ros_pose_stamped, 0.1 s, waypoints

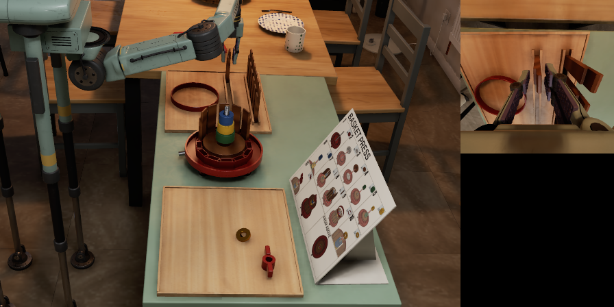R 674 353 113, 0 0 -100, 100 2 0, 28. Base. Camera 525 -1712 1187, 7 80 -59, 100 -4 7
pose: {position: {x: 0.6739, y: 0.3530, z: 0.1125}, orientation: {x: -0.698, y: -0.716, z: -0.001, w: 0.000}}
gripper: {position: 0.0278}
base: {forward: 0.0000, left: 0.0000, turn_left: 0.000}

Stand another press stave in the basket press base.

pose: {position: {x: 0.6738, y: 0.3530, z: 0.1111}, orientation: {x: -0.702, y: -0.712, z: -0.002, w: 0.000}}
gripper: {position: 0.0001}
base: {forward: 0.0000, left: -0.0004, turn_left: 0.000}
